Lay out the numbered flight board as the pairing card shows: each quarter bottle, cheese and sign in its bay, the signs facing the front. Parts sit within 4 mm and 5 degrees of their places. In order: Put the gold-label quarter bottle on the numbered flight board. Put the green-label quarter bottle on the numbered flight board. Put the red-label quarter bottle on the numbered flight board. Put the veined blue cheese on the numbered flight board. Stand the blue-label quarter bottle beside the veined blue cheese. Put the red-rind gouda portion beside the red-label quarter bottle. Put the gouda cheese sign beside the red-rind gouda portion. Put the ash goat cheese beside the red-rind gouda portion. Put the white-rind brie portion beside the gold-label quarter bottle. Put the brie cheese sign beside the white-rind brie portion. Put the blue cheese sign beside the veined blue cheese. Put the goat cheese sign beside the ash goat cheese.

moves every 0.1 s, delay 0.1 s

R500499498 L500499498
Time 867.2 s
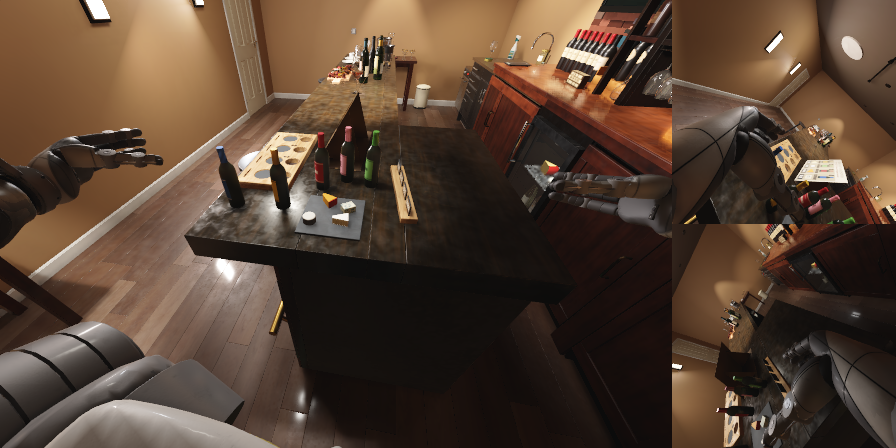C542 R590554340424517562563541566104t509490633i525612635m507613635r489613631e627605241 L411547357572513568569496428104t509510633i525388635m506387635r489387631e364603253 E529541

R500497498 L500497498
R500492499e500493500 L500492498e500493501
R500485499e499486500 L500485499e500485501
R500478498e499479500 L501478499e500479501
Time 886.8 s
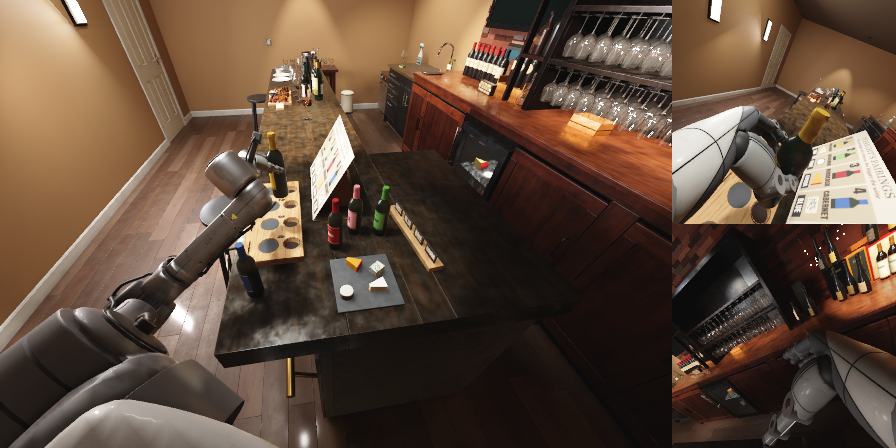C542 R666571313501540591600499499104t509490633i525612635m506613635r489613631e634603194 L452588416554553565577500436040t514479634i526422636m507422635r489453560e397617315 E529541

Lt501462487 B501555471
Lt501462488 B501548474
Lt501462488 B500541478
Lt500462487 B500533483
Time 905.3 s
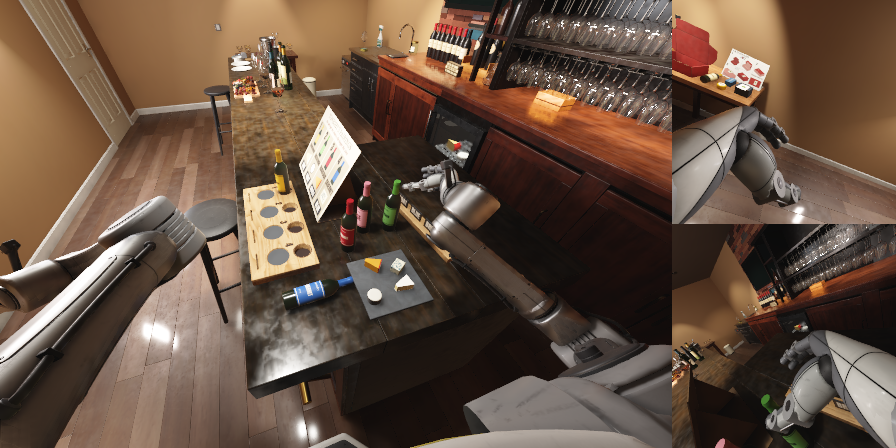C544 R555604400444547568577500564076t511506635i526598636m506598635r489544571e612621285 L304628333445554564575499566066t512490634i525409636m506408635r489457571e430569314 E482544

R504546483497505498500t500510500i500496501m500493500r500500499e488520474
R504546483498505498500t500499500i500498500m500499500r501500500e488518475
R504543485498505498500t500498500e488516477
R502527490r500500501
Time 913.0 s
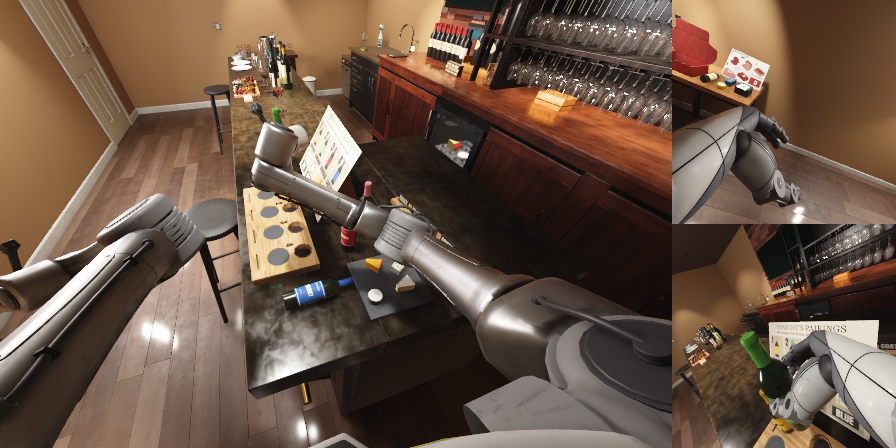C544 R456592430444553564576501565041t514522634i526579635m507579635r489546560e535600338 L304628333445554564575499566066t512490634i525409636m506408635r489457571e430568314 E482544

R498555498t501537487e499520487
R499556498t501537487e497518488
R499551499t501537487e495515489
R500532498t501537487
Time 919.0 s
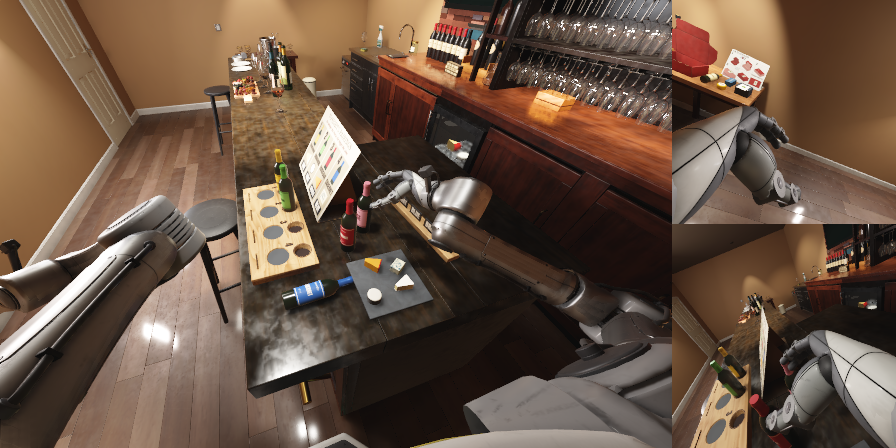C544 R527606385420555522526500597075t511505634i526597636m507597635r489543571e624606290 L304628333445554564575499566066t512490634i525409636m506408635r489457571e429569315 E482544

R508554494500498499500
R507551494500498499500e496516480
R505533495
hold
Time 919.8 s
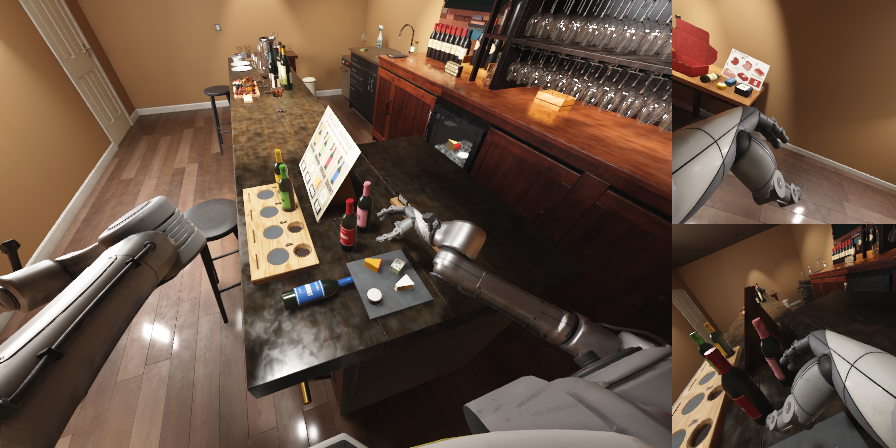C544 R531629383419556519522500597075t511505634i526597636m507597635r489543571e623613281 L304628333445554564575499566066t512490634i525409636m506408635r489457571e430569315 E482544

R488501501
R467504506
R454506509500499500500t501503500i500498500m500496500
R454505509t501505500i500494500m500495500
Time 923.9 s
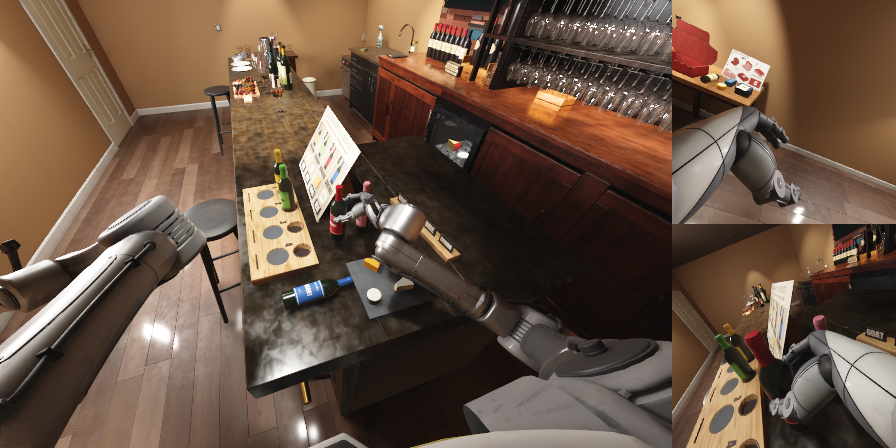C544 R494622393421556524529501596041t514522634i525578635m506579635r489547560e589628303 L304628333445554564575499566066t512490634i525409636m506408635r489457571e429569314 E482544

R443496518500509499500t503538487e432509526
R444496517500509499500t502538487e431505523
R445496517500509499500t502538487e432499521
R449496516499509500500t502538487e437494518
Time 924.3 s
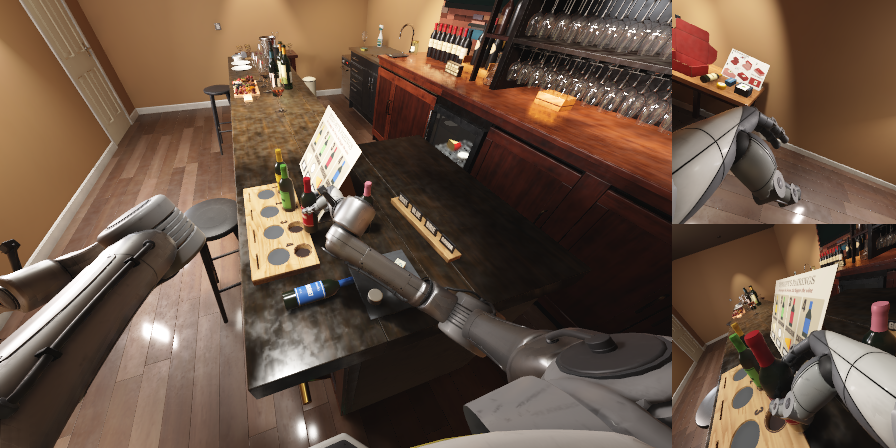C544 R472621401425558533541501591041t514522634i525578636m506579635r489547560e563630312 L304628333445554564575499566066t512490634i525409636m506408635r489457571e430568314 E482544

R467497510500506500500t502538487
R487498502t502538487
Rt502538487
Rt502538487
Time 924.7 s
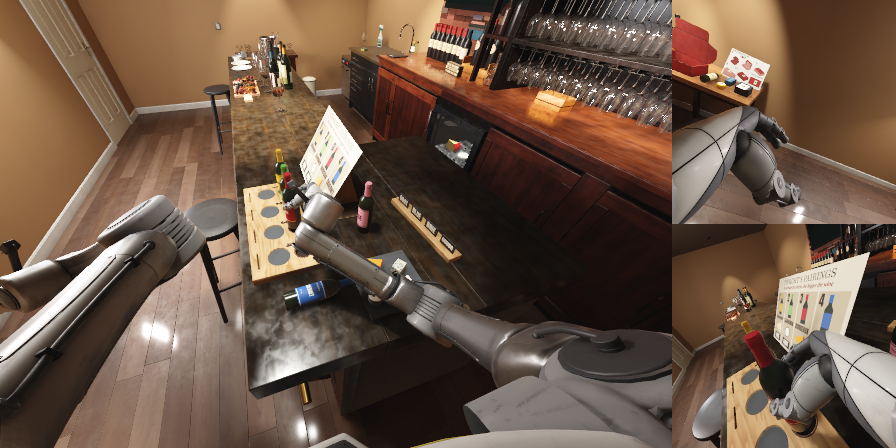C544 R463621404427558536545501589041t514522634i525578636m506579635r489547560e553629314 L304628333445554564575499566066t512490634i525409636m506408635r489457571e431568314 E482544

R503498499t502538487
Rt502538487
R501498500t502538487
R502498500t501538487
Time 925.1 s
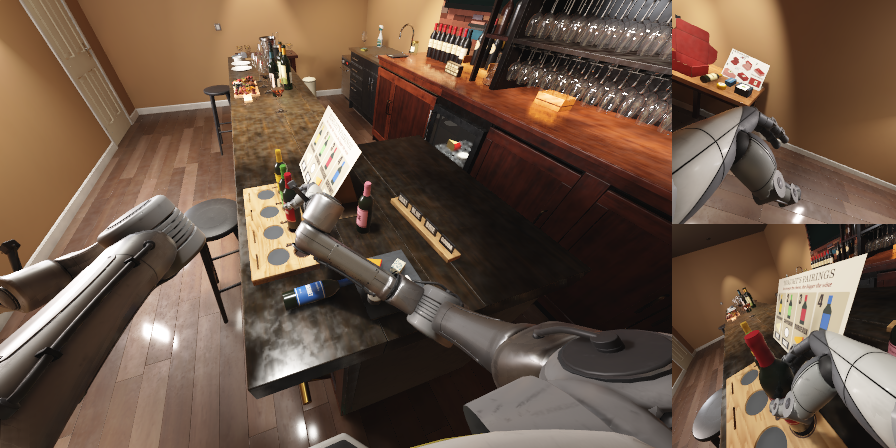C544 R463621404427558536545501589041t514522634i525578636m506579635r489547560e553629314 L304628333445554564575499566066t512490634i525409636m506408635r489457571e430569314 E482544

Rt501538487
R502498499t501538487m500481494
Rt501538487
Rt501538487
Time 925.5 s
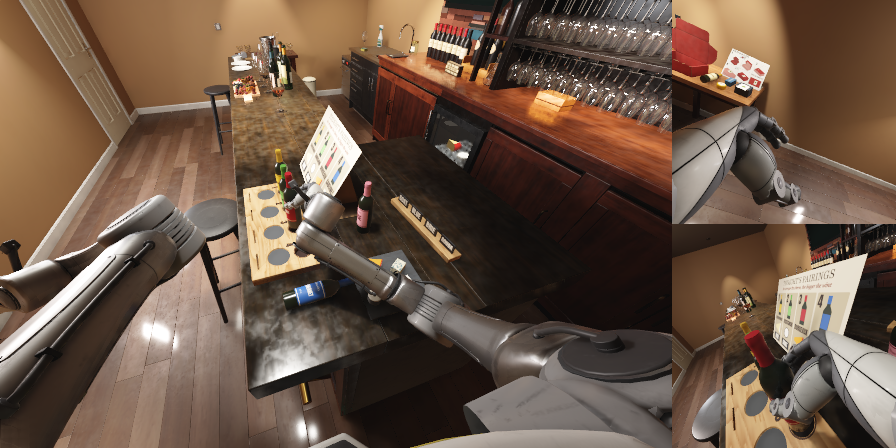C544 R464621405427558536545501589041t514522634i525578636m507579635r489547560e553629314 L304628333445554564575499566066t512490634i525409636m506408635r489457571e430569314 E482544

R501503498t501538487
R501511498500500499500t501538487
R501517498t501538487
R501517498500500499500t501538487
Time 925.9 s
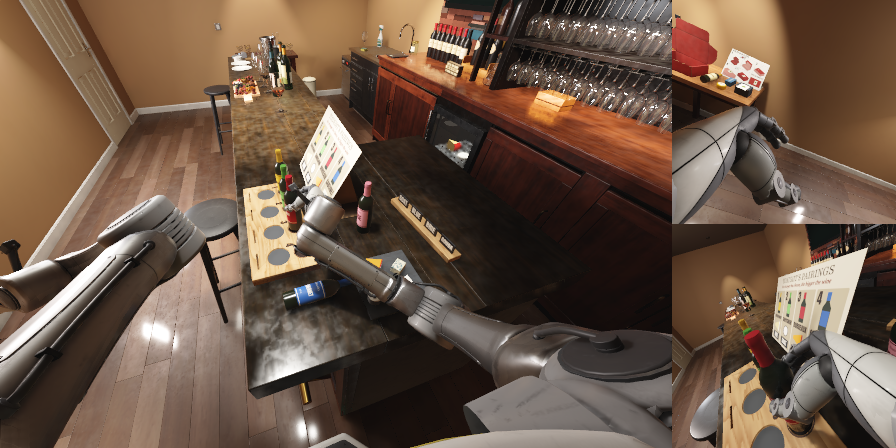C544 R464626405428559536545501589041t514522634i525578636m507579636r489547560e553630312 L304628333445554564575499566066t512490634i525409636m506408635r489457571e430569314 E482544

R501513498t501538487
R500509499t500538487
R500505499t500522495i499489498m500489497
Rt500502500i500499500m500499500
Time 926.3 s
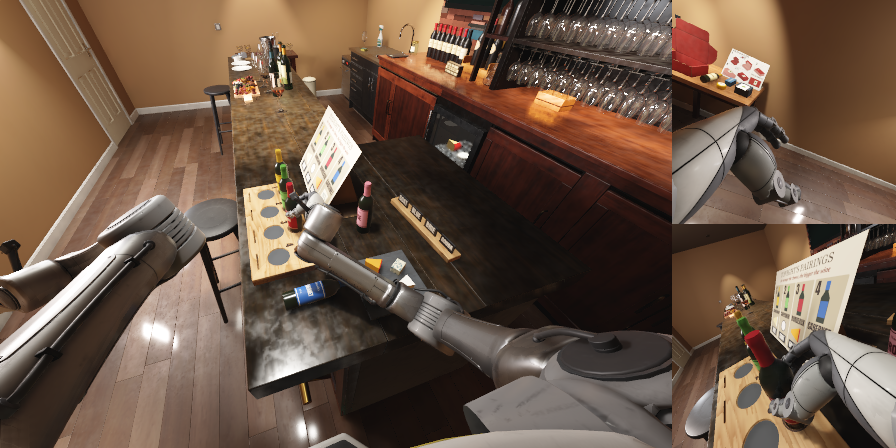C544 R464630405428559536545500589041t514522634i525578636m507579636r489547560e553631310 L304628333445554564575499566066t512490634i525409636m506408635r489457571e430569314 E482544

Rt500499500i500501500m500501500
hold
Rt500500499i500501500
Rm500501500
Rt499496500i499504500m500504500
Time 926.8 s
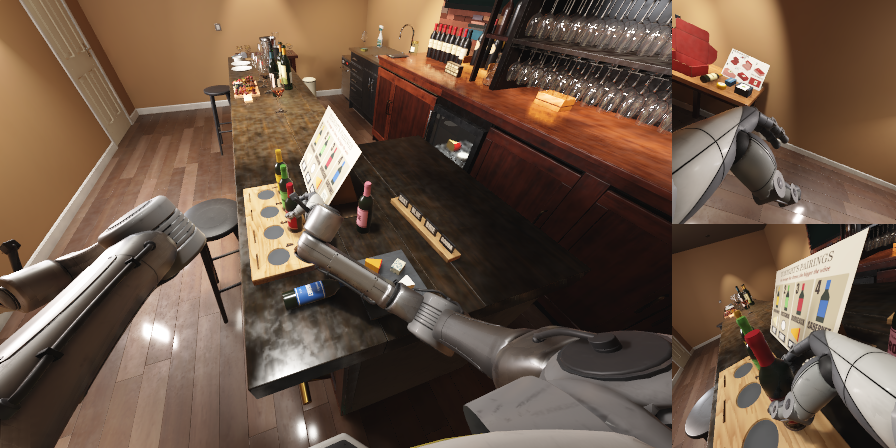C544 R464631405428559536545501589046t513519634i526581636m507582636r489547560e553631311 L304628333445554564575499566066t512490634i525409636m506408635r489457571e430569314 E482544

Rt499493500i500507500m500508500r500498505
Rt499491500i500509500m500510500r500497507
Ri500508500r500497507
Rr500499506
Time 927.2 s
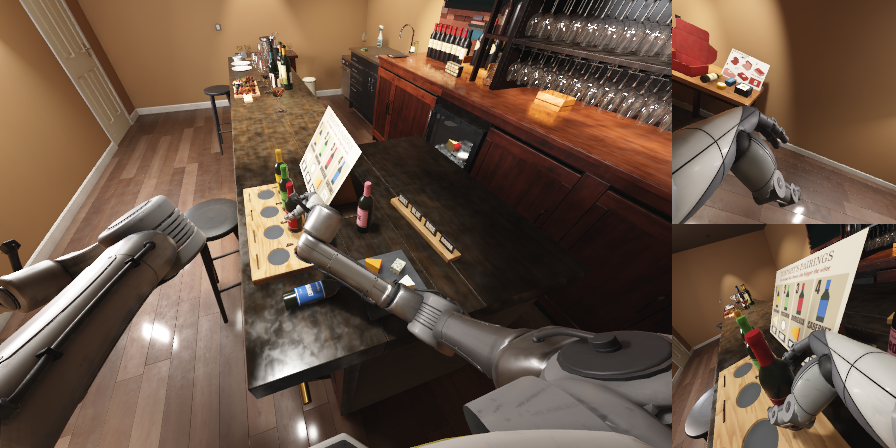C544 R464631405428559536545501589064t512511634i525590636m507592636r489544567e553631310 L304628333445554564575499566066t512490634i525409636m506408635r489457571e430569314 E482544

Rt500499500m500500499
Rr500500503
hold
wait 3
R501499498e501498504
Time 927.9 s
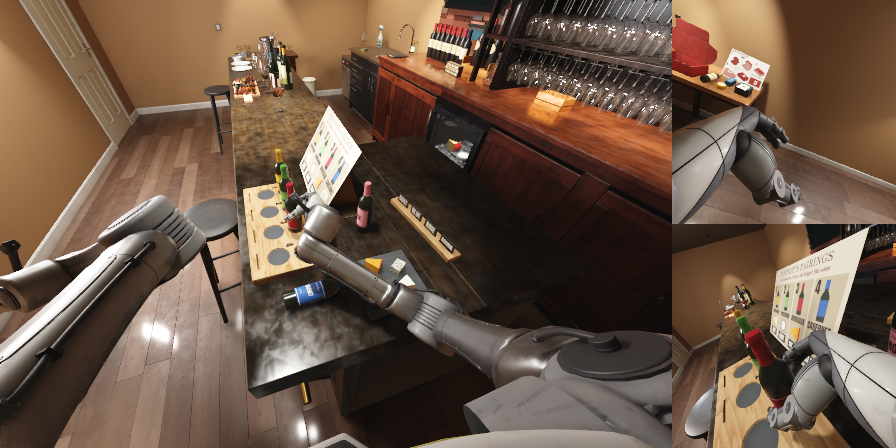C544 R464631405428559536545501589066t512510634i525592636m507591635r489544571e553631310 L304628333445554564575499566066t512490634i525409636m506408635r489457571e430569314 E482544

hold
hold
hold
R509497495
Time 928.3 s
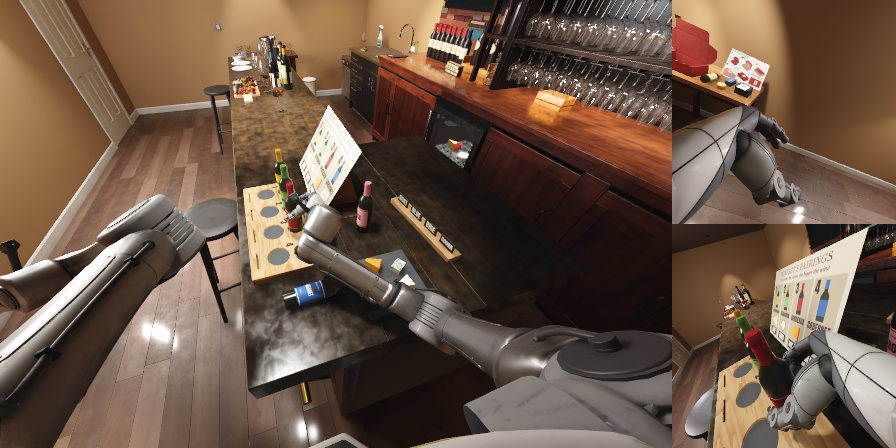C544 R464630404428559536545501589066t512510634i525592636m507591635r489544571e554631311 L304628333445554564575499566066t512490634i525409636m506408635r489457571e430568314 E482544

R519495489
R534493482
R541491475t500499500i500502499m500502500e537505485
R531494464500496500500t499496500i500505499m500505500e536506481
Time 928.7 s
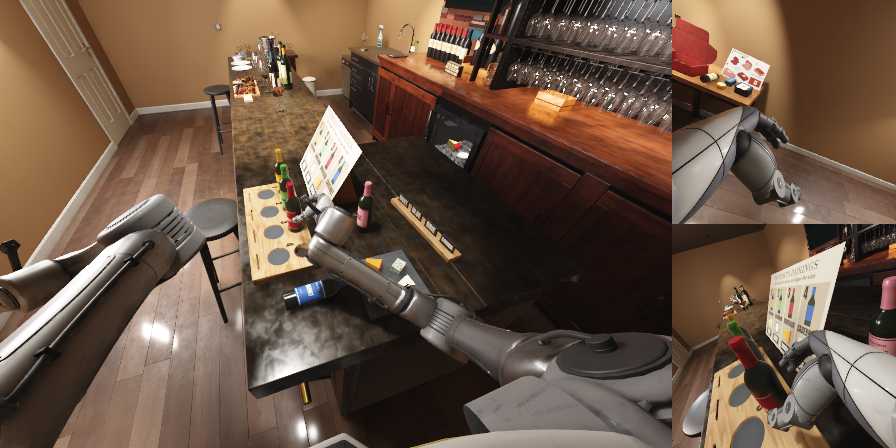C544 R475628398428559537546500589066t512510634i525592636m507592635r489544571e564633306 L304628333445554564575499566066t512490634i525409636m506408635r489457571e430568314 E482544

R514498453500493500500i500504500e529507478
R504500447500491500500e524508476
R502500446500490500500e523507476
R502500446500490500500t500499500e523506476
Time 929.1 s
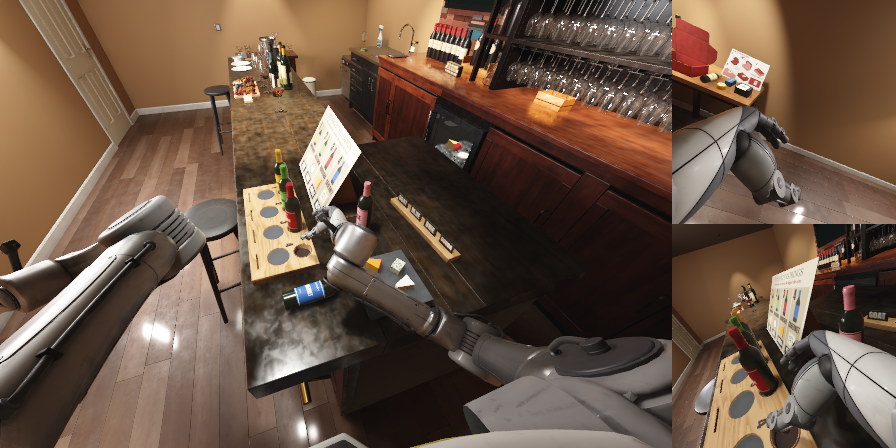C544 R479628375424559527534500594074t511506634i525596636m507596635r489544571e575637296 L304628333445554564575499566066t512490634i525409636m506408635r489457571e430569315 E482544

R502500445500490500500e522504475
R503500445500490500500e522503475
R503501445500490501500e522502475
R502501446500490501500e521502475
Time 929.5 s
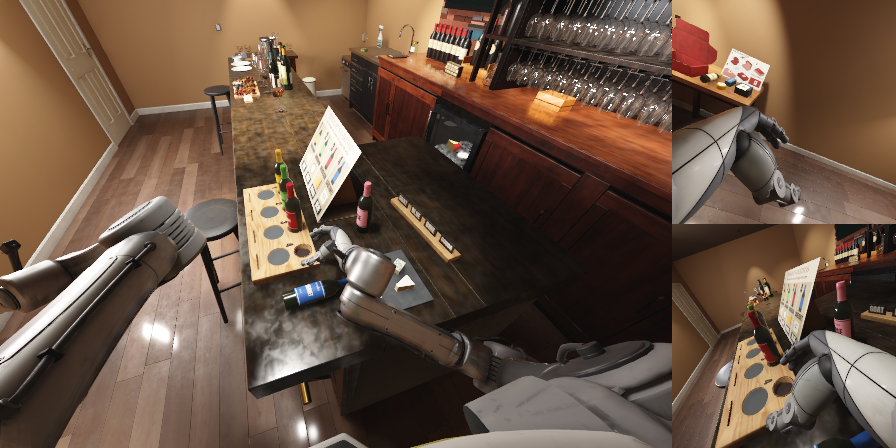C544 R480628356421559519523500597075t511505634i525596636m507596635r489544571e584639285 L304628333445554564575499566066t512490634i525409636m506408635r489457571e430569315 E482544

R502500446500490500500e520500475
R502500445499490500500e519499475
R502501449499490500500e518498476
R501501466e512498486
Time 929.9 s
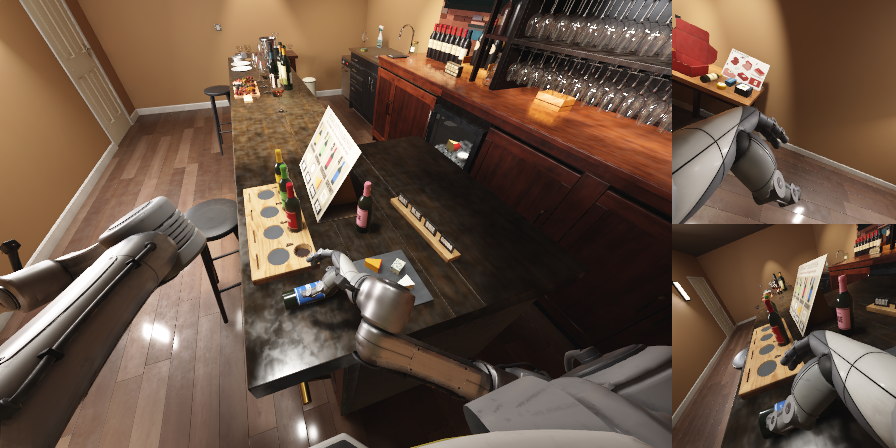C544 R481629335420559509511500599075t511505634i525596636m507596635r489544571e592639274 L304628333445554564575499566066t512490634i525409636m506408635r489457571e430569315 E482544

Re505499496
hold
R499499500500499500500
hold
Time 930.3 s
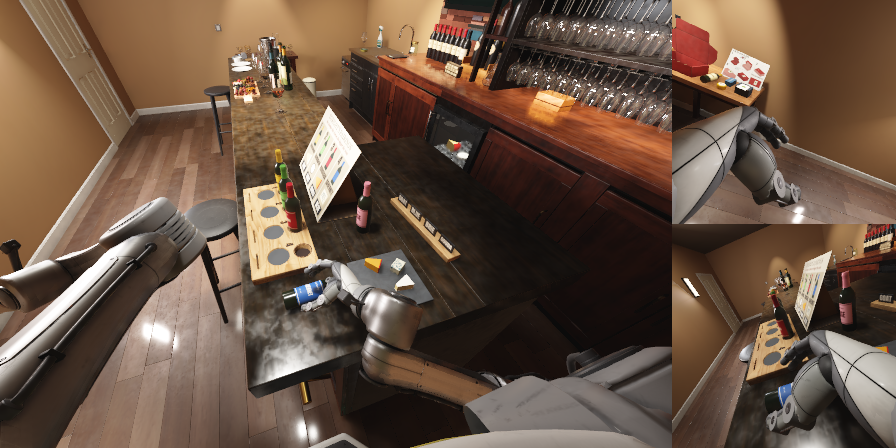C544 R481629331419559507508500600075t511505634i525596636m507596635r489544571e593639272 L304628333445554564575499566066t512490634i525409636m506408635r489457571e430570315 E482544

Rt499498500i499503500m499495499
Rt499494501i497508501m498473489
Rt498489500i493512500m499458470
Rt498488499i493512498m501461455
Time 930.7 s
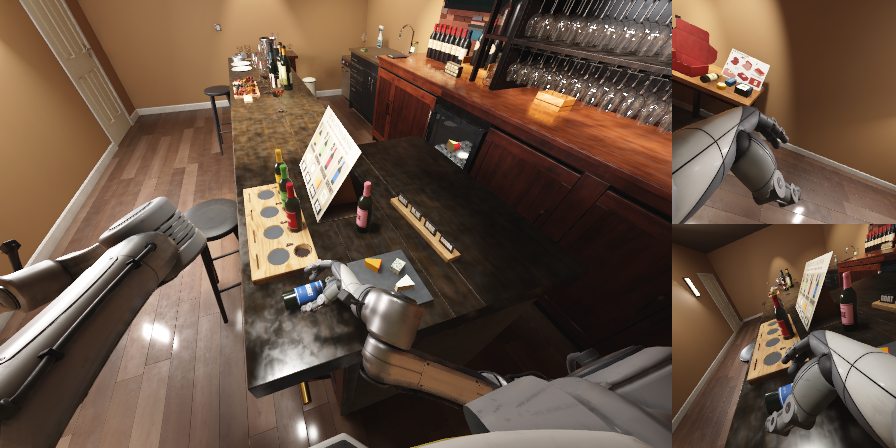C544 R481629331419559506508500600071t510496634i520608636m504560613r489544571e593639272 L304628333445554564575499566066t512490634i525409636m506408635r489457571e430569315 E482544

Rt499491499i495507498m503479464
hold
Rm500498492
Rm500500494
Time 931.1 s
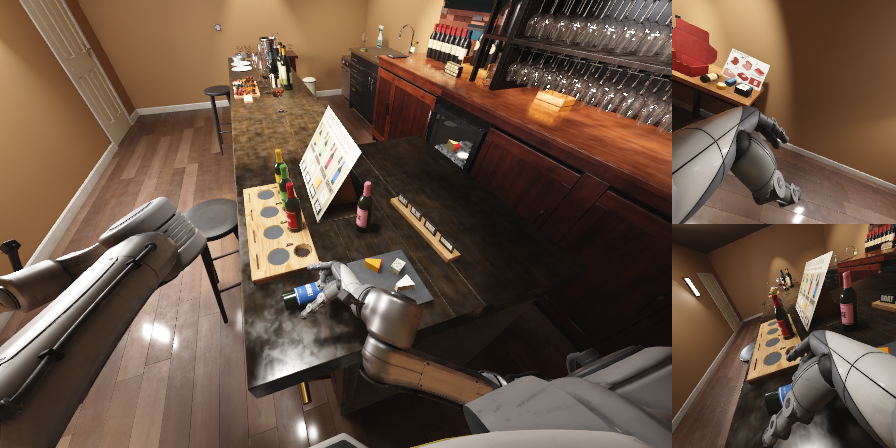C544 R481629331419559506508500600073t509490633i517612634m507547585r489544571e593639272 L304628333445554564575499566066t512490634i525409636m506408635r489457571e430569315 E482544

R503499501t500503501i499498501m500500495
R514496515500504499500t501507501i499495501
R526493530500509498500t502510501i500492501
R532491538500511498500t502511500i500491500e512490517
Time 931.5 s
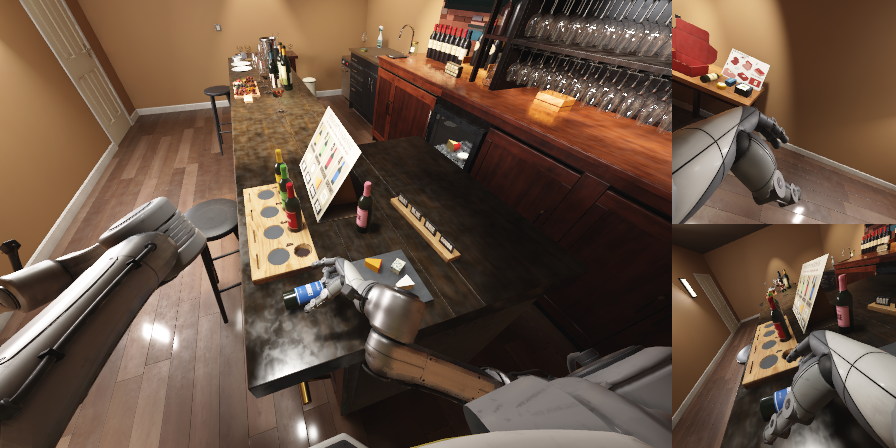C544 R488627340421560512515500599061t510499634i516605636m507547580r489544571e595637274 L304628333445554564575499566066t512490634i525409636m506408635r489457571e430569315 E482544

R534491540500510497500t501509500i500490500
R535491540500510497500t502509500i500490500
R537492537499511497500t502509500i500490500
R541496530499512497500t502510500i500489500e516488505
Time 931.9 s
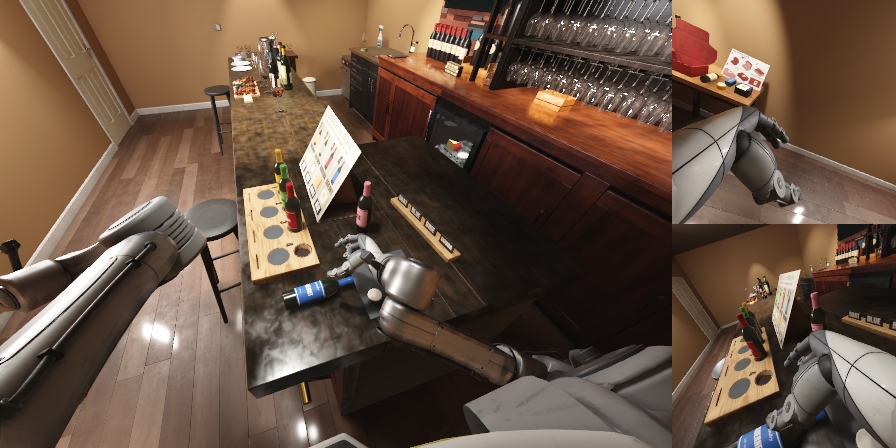C544 R503624356426563522529501596042t512511634i516591635m507547580r489544571e601632280 L304628333445554564575499566066t512490634i525409636m506408635r489457571e430569314 E482544

R546500523500512497500t500503500i500495500e520487496
R550506514500512497500t501516498i501483498m500500497r500500498e522489485
R551510507499512497500t500499500i500498500m499500500r500499500e522491477
R551513498499511497500t500499500i500499500m500500501r500500501e521492469
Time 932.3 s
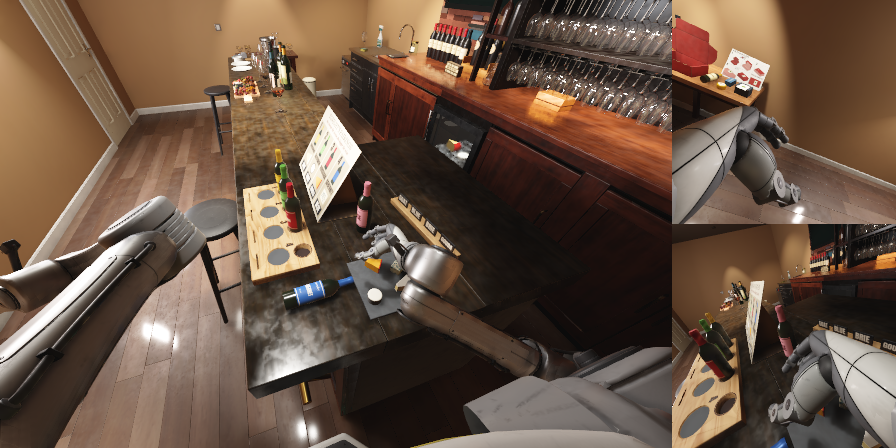C544 R521626362432566532543501590026t514521634i517579635m507547579r489543570e611627274 L304628333445554564575499566066t512490634i525409636m506408635r489457571e430569315 E482544

R550515492499510497500t499495501i499507501r500500501e520491463
R549517488499510497500i500503500e518491459
R548518487499510497500e516490459
R548518486499510498500e514489459
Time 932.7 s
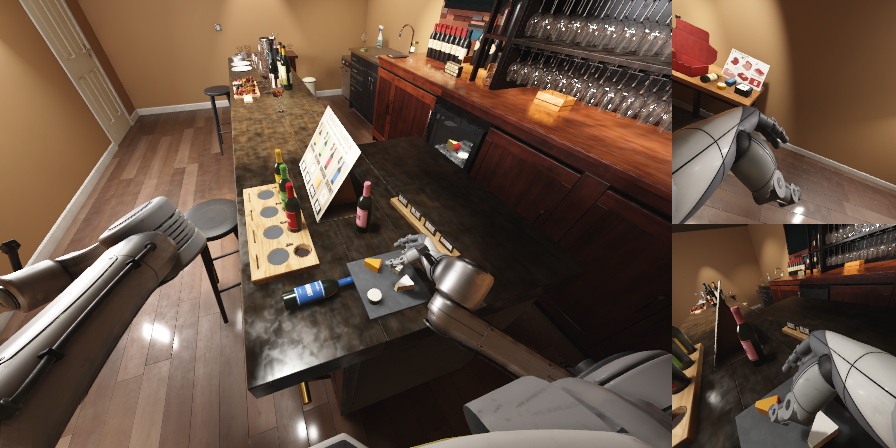C544 R544634359440569540556500583035t513515635i516586635m507547580r489543571e619622258 L304628333445554564575499566066t512490634i525409636m506408635r489457571e430569315 E482544

R546517487499509498500e511490463
R530511492499506498500e506494477
R511504496e501499493
Re498502502
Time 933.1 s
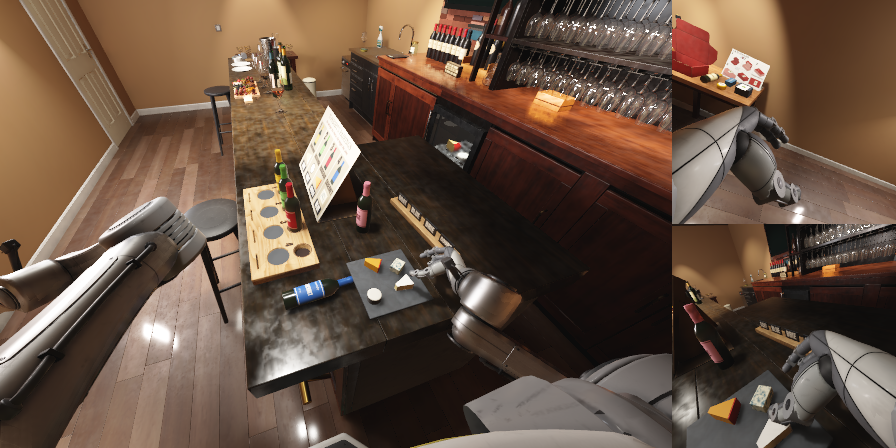C544 R554638356444571543561500579035t513515635i516586635m507547580r489543571e622619247 L304628333445554564575499566066t512490634i525409636m506408635r489457571e429570315 E482544

hold
hold
hold
R499499498
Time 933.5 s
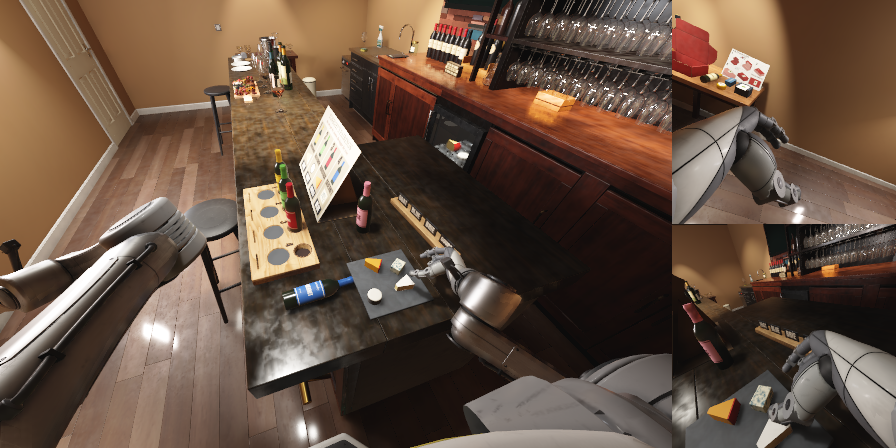C544 R554638356444571543562500579035t513515635i516586635m507547580r489543571e622619247 L304628333445554564575499566066t512490634i525409636m506408635r489457571e430569315 E482544

hold
hold
R499499499
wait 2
R490510506501500500500
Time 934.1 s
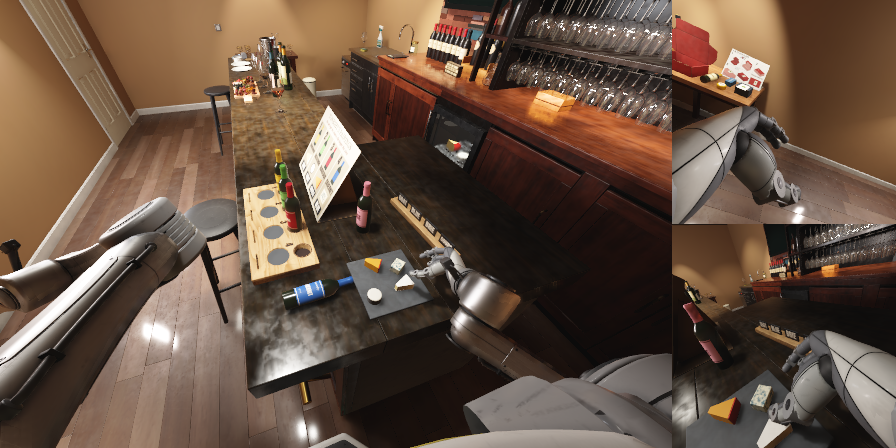C544 R554638356444571543562500579035t513515635i516586635m507547580r489543571e622619247 L304628333445554564575499566066t512490634i525409636m506408635r489457571e430569315 E482544

R481520513t501502499i500499500
R477524516t500503499i500498500e477522518
R481521514t500503499i500497500m500500498r500500498e481516515
R486516509t500502500m499500500r500500501e485512511
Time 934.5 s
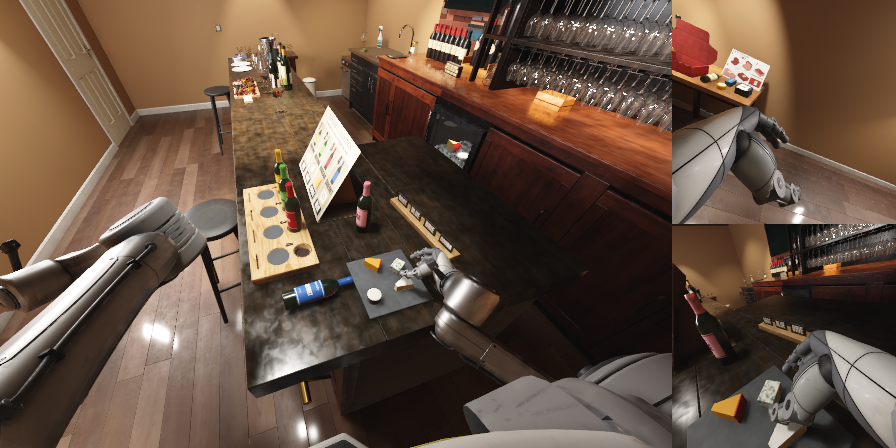C544 R547646362444571544562500579032t513518634i516584635m507547580r489543571e614627252 L304628333445554564575499566066t512490634i525409636m506408635r489457571e430570315 E482544

R491511505i500498500m500500499r500500499e489509507
R495505501t500499500m500500501r500500501e494505505
R498501500t500501500i500498500
Rt500500501i500501500
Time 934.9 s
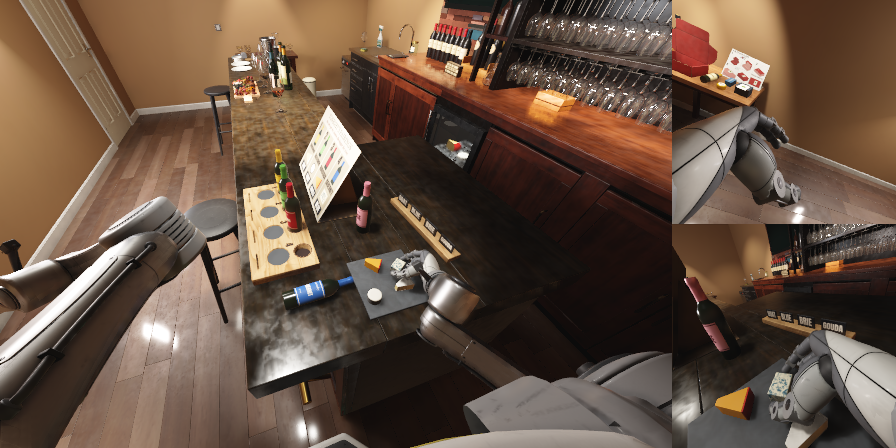C544 R544650364444570544562500579030t513519634i516582635m507547580r489543571e611629254 L304628333445554564575499566066t512490634i525409636m506408635r489457571e430569315 E482544

Ri500499500
Rt501503500i500496500
Rt501506500
Ri500496500
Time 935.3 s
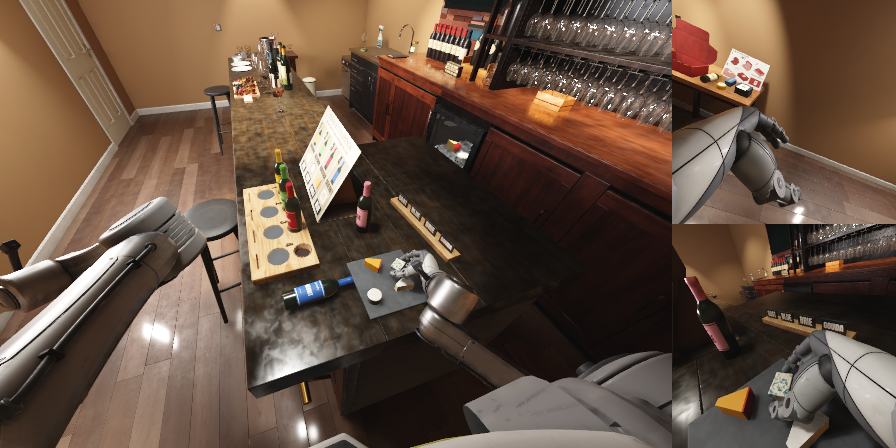C544 R544650364444571544562500579027t514521634i517580635m507547580r489543571e611629254 L304628333445554564575499566066t512490634i525409636m506408635r489457571e430569315 E482544

Rt500501500i500499500
Rt500502499i500497499m500500498r500500498
R500498499t500503499m500500497
R500493499i500497500r500500497
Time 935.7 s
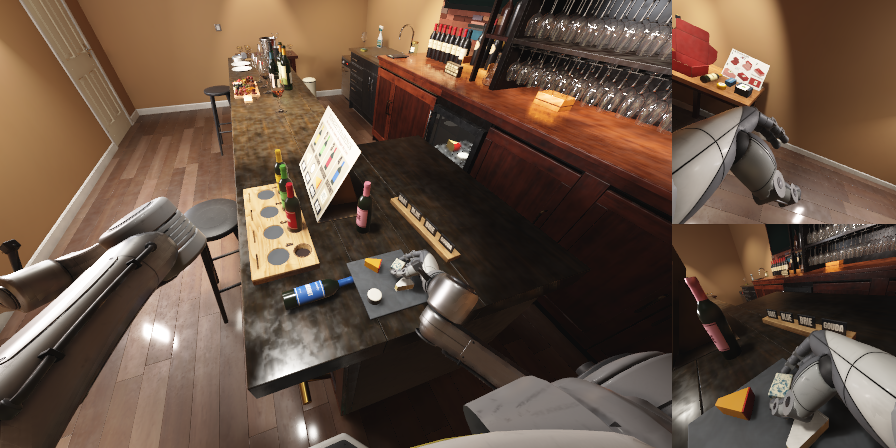C544 R544650364444571544562500579022t514524634i517577635m507547579r489543570e611629254 L304628333445554564575499566066t512490634i525409636m506408635r489457571e430569315 E482544

R500486498m500500498
R500475498t500502500r500501498
R499467499m500500499e508492517
R499475499e507494515
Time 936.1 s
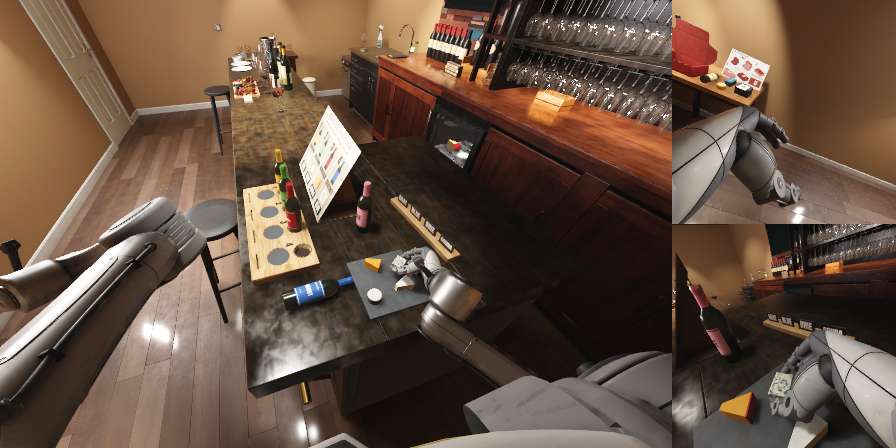C544 R544643364444570544562500579022t514524634i517577635m507547576r489544568e613628257 L304628333445554564575499566066t512490634i525409636m506408635r489457571e430569315 E482544

Rt500503500i500497500e503497508
R500498499
hold
Rt500504499i500496499
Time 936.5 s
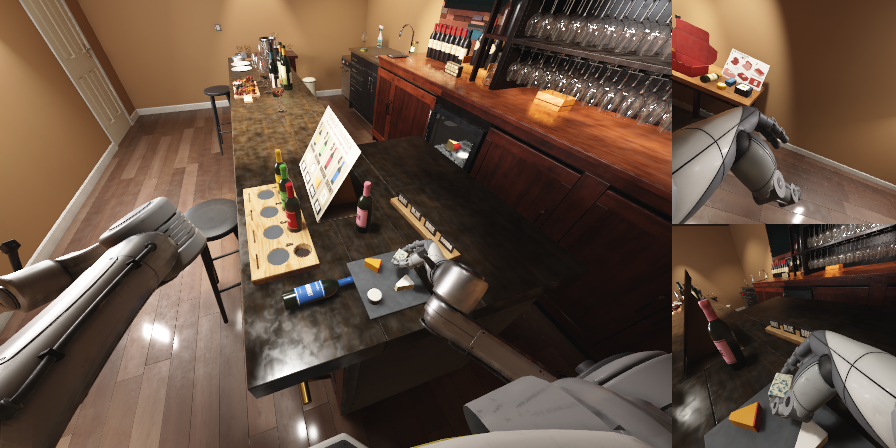C544 R544639364444571544562500579022t514524634i516577636m507547576r489544567e614627258 L304628333445554564575499566066t512490634i525409636m506408635r489457571e430569315 E482544

hold
R488497500500497500500i500496499
R467493503499490499500
R451490505499485499500e491501542
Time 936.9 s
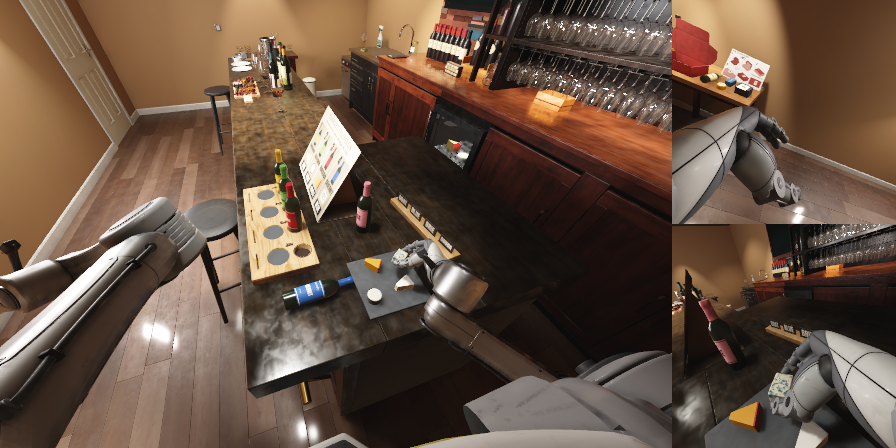C544 R538638365442571540557500582021t514525634i516576635m507547576r489544567e613627263 L304628333445554564575499566066t512490634i525409636m506408635r489457571e430570315 E482544

R445489507499483499500e489499548
R445490506499483498500e486498548
R445490506499482498500e483497548
R445492505500482498500e480496547
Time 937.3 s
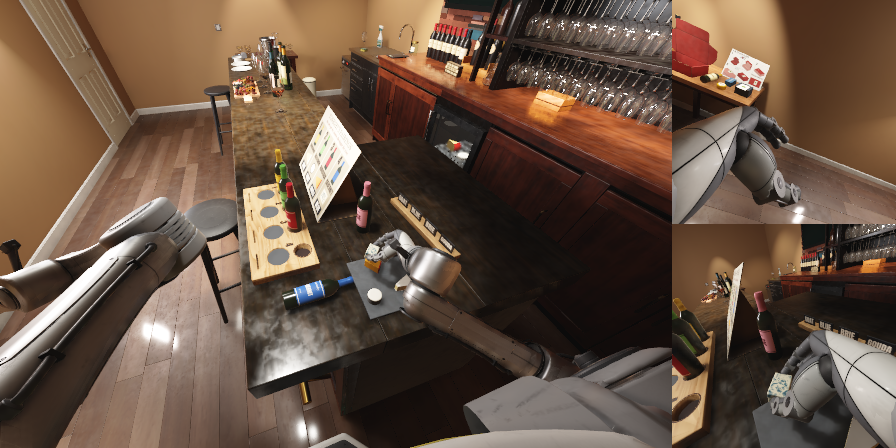C544 R516635367436573525536500593021t514525634i516576635m507547576r489544567e607627281 L304628333445554564575499566066t512490634i525409636m506408635r489457571e430569314 E482544

R444494505500482499500e477496546
R444497506499482499500e475495545
R444499506499482498500e472494544
R444501506500482498500e470493541
